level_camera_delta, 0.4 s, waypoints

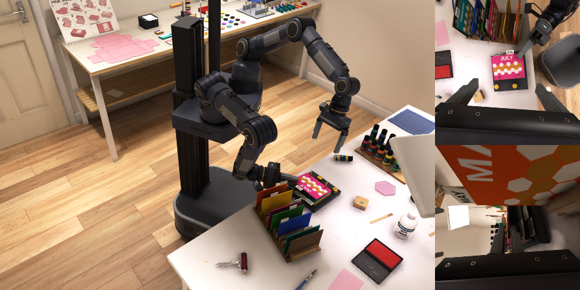R 318 1009 985, 98 12 -15, -14 98 -10, 10. L 413 829 1011, -22 94 -26, -45 14 88, 110. Base. Camera 1826, 0 64 77, 100 0 0

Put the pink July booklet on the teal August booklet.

R455494507500500500500 L500500500500500500500 B500500500
